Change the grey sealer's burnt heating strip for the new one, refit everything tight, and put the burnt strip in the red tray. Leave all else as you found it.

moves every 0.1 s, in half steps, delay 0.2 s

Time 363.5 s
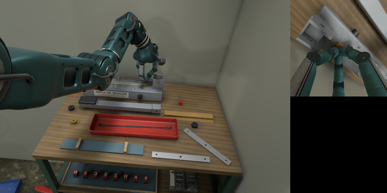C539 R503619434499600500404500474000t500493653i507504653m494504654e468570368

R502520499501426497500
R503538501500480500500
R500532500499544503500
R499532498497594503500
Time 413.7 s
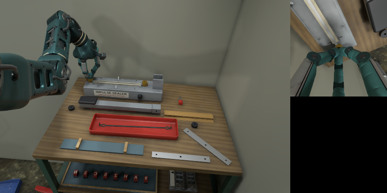C539 R443619438499600502407499464000t500494653i507504653m494504653e437573368

R497492499497458499500
R499492498500408500500
R501494493502384499500i492495495m508495495
R504496494502378499500
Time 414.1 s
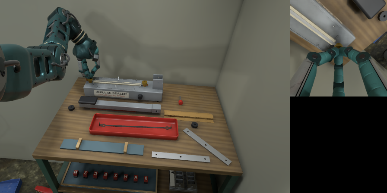C539 R443619439499600500402499481000t500493654i507504653m493504654e436569370

R504500498502376499500
R502502504502384499500
R502502504502426499500t500508496m509495495
hold
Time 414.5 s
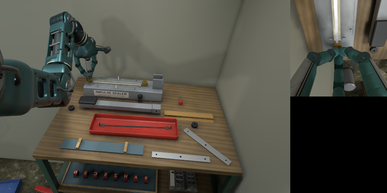C539 R443618438499600500451500413000t500493654i507504653m493504653e441582361

R499500498500496500500t500506497i494497497m506497497
R499500498t500505497i495497497
hold
hold
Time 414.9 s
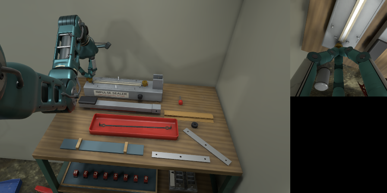C539 R443618438500600501481501402000t500493654i507504653m493504653e444584359

R500522500
R499538498498508501500
R499532498498548501500m505497497
R498532496496594500500t500507496i492495495m508496495
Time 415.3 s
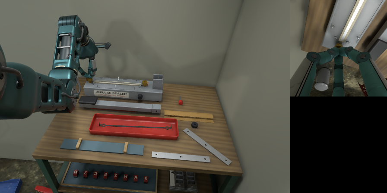C539 R443619438500600501481501402000t500493653i507504653m494504653e444585359

R499532498494620501500t500508496
R499532498494624501500
R498532496496620500500
R498530496496614500500t500508497i491495496m509495496
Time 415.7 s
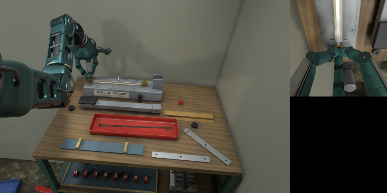C539 R443619439499600502433501426000t500493652i507504652m494504652e440580362

R498514496496580500500
R498496496496532500500
R497492499496468500500
R499492498498414501500
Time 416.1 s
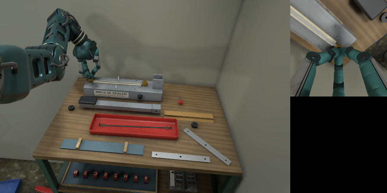C539 R443619438500600502400500491000t500494653i507504653m494504653e436566372

R500494496500384500500
R502496495503378501500
R502500499503378501500
R503504501502380499500
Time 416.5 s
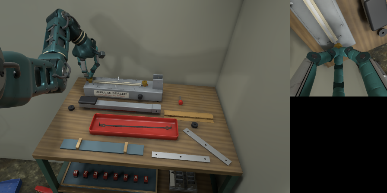C539 R443618438499600499416499446000t500493653i507504653m493504653e438576366

R503518501502416499500
R502534499500466500500t500507497i493496496m507496496
R501532497498532501500
R499534498496588500500t500508496i491495495m509495495
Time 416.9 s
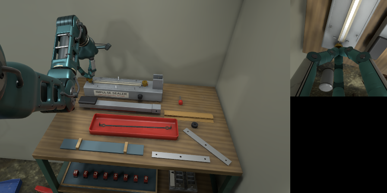C539 R443619438500600500478500402000t500493653i507504653m494504653e443585359

R499534498494618501500
R499532498494626501500
R499532498496624500500
R499532498496618500500
